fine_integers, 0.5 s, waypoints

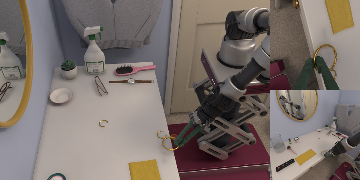R 362 358 34, 50 1 -87, 87 -3 50, 2. Camera 597 1061 951, -6 -75 -66, -100 9 -1
36169,35781,3442,19640,19042,5310,198

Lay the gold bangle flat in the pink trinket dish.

44408,30274,8308,21081,17922,5417,0
